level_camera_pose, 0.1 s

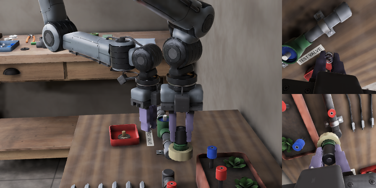R 86 407 823, 0 100 0, -100 0 7, 27. L 12 475 1031, 0 100 0, -69 0 -73, 17. Base. Camera 555, -1 34 94, 100 2 0
R522602456500600500400500507027 L503619508500600500431500427017 B500500500

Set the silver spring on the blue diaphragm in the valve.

R522602456500600500400500507017 L508612515500600500431500427014
